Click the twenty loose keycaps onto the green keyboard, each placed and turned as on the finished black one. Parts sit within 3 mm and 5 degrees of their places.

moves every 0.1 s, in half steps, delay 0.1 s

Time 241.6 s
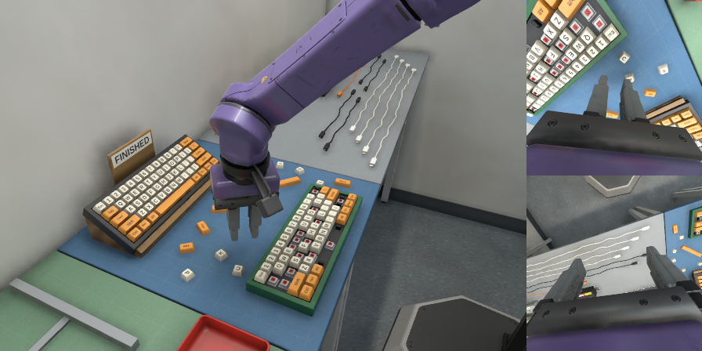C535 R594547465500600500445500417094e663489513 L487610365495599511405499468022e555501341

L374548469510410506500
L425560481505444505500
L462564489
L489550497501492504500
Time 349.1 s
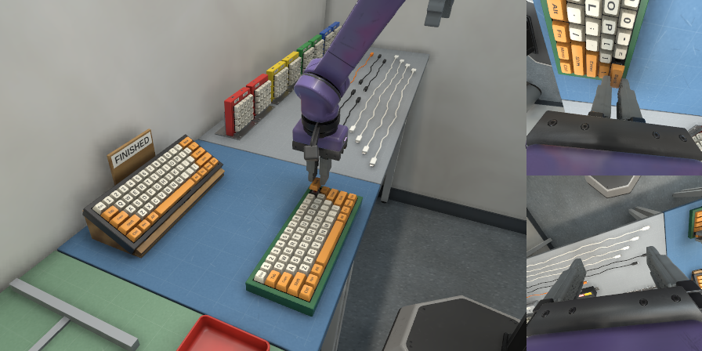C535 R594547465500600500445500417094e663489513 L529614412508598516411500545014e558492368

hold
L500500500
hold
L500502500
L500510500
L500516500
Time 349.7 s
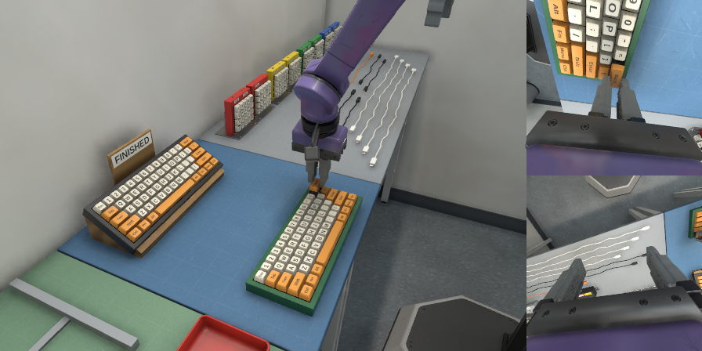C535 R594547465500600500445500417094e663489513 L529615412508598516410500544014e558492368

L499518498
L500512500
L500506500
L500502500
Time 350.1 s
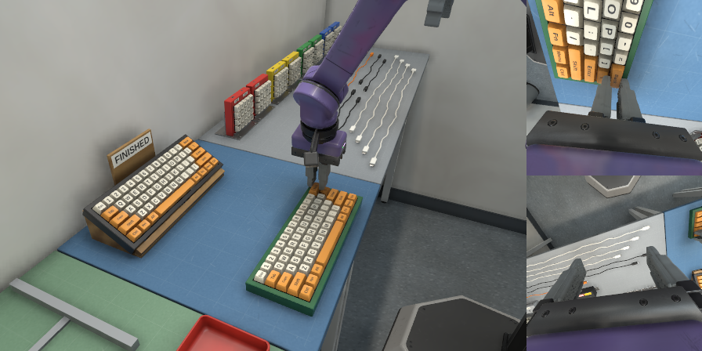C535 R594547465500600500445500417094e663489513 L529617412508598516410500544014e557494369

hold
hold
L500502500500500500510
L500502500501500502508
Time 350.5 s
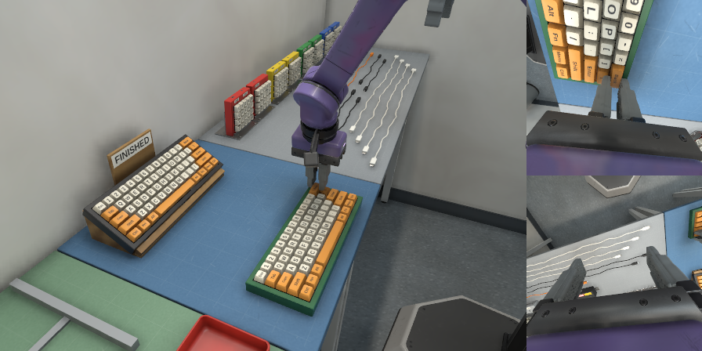C535 R594547465500600500445500417094e663489513 L529617412508598515410500544014e557494369

hold
hold
hold
hold
L496496499493500504500
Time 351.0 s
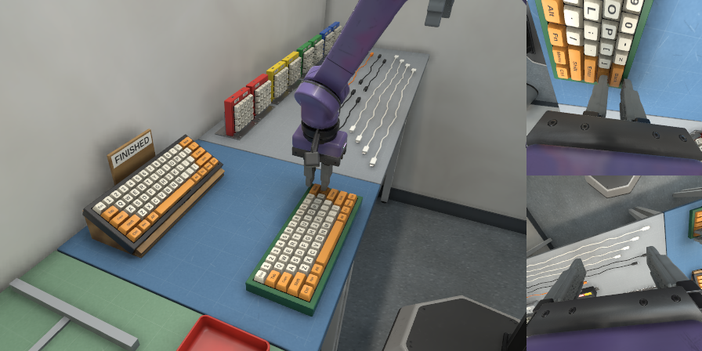C535 R594547465500600500445500417094e663489513 L529617412507599515410499544022e557493369

L489492499484500510500
L477492498479500516500
L470498498480500518500
L477504498485500514500
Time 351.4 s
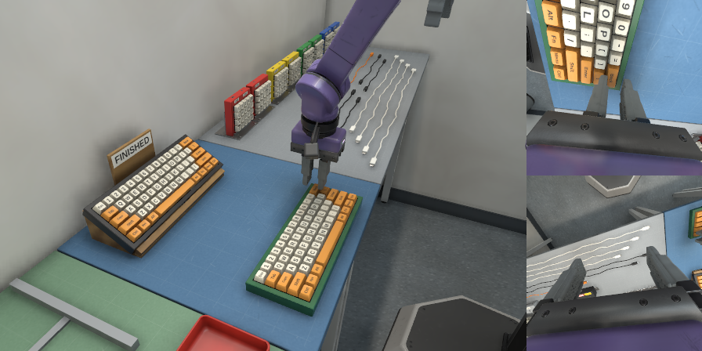C535 R594547465500600500445500417094e663489513 L526616411501600507411498545022e560492376

L487510497
L495518497
L499524498
L499522498
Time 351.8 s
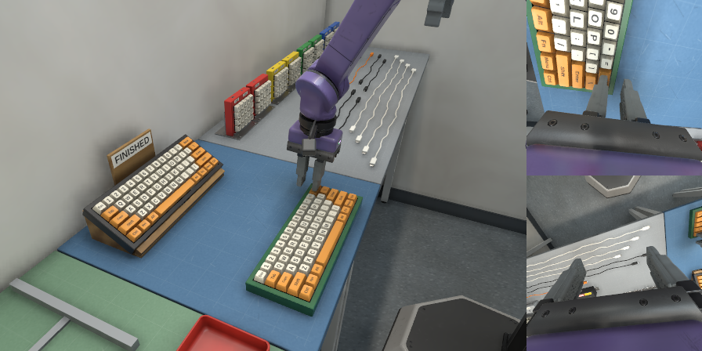C535 R594547465500600500445500417094e663489513 L524618411496600502411496545022e562492383

L499522498
hold
hold
hold
L499490498
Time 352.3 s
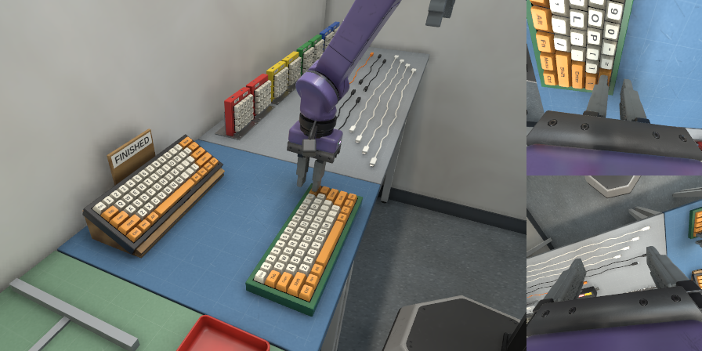C535 R595547465499600500445500417094e663489513 L524618411496600502411496545022e562493383

L499464498e522474490
L499460498e524472489
Le515482494
L504490499
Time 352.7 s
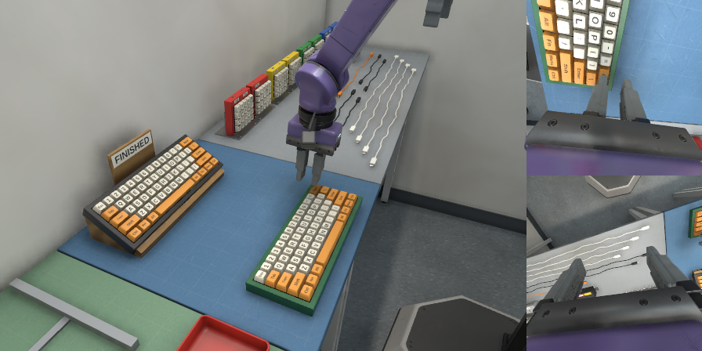C535 R594547465500600500445500417094e663489513 L524613411496600502411496545022e564489382

hold
hold
hold
hold
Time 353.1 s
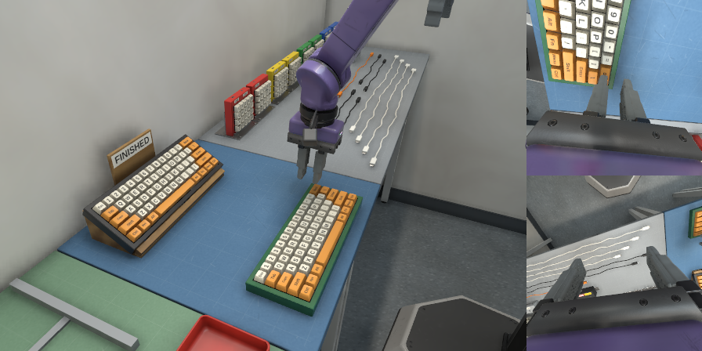C535 R594547465500600500445500417094e663489513 L524613411496600502411496545022e565489382

L514482515502500499540
L530460534503500497540
L563428572505500495540
L592406604506500492536
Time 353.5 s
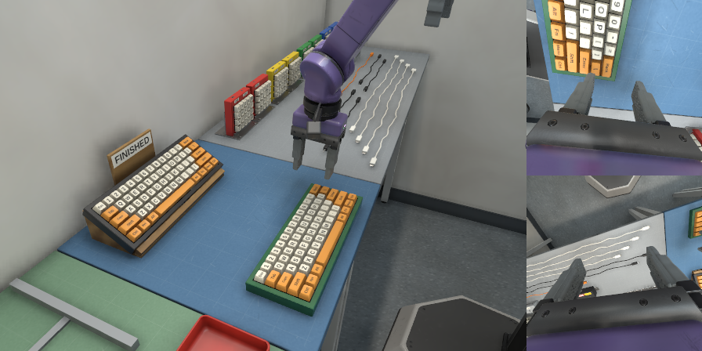C535 R594547465500600500445500417094e663489513 L527608414497600503411496545067e567487381

L612396627508500492500
L614404627508500490500
L593432602506500490500
L562460568504500493500
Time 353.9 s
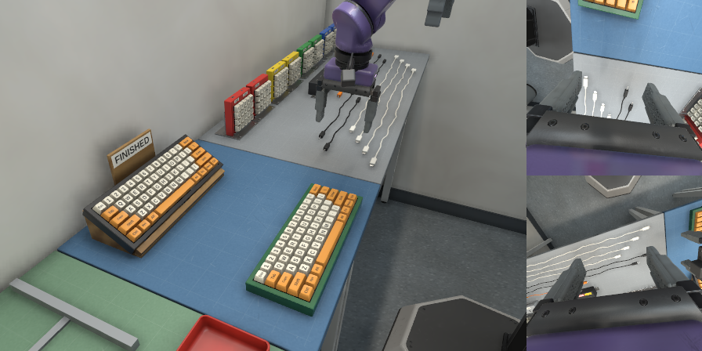C535 R595547465500600500445500417094e663489513 L543593433501600507410498544094e580479383

L530484534
L510494514
hold
hold
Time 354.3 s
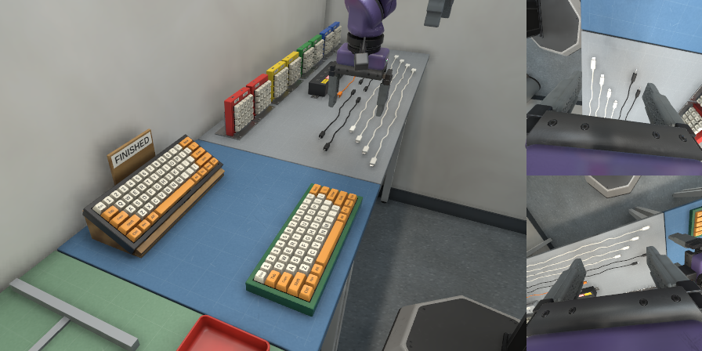C535 R594547465500600500445500417094e663489513 L551588442504600508410499544094e584478385

hold
hold
hold
hold
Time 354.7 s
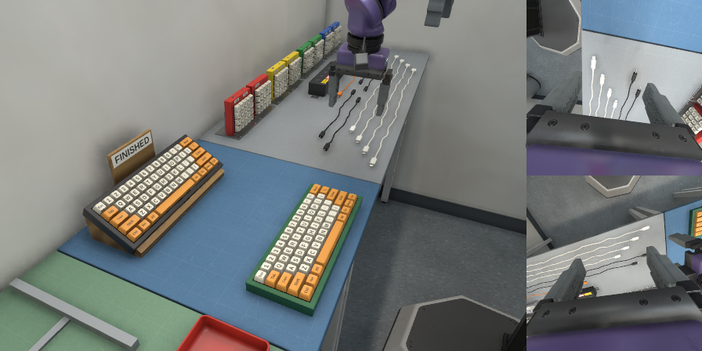C535 R594547465500600500445500417094e663489513 L551588442504600509410500544094e584478385

hold
hold
hold
hold
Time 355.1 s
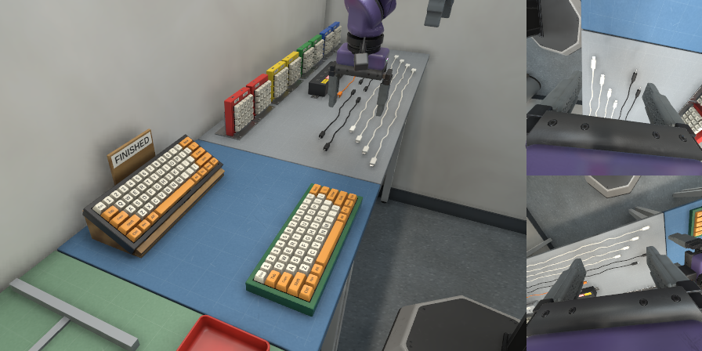C535 R594547465500600500445500417094e663489513 L551588442504600509410500544094e584478385

done
